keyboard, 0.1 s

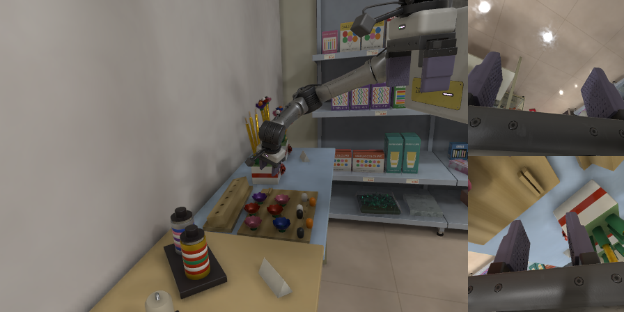R 99 397 1059, -6 90 43, -72 -34 60, 45. L 298 58 507, 0 100 0, -1 0 100, 94. Base. Camera 525, -3 30 95, 100 9 0

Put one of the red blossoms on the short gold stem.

R> a9 f8 s18 k3 e5 j1 z26
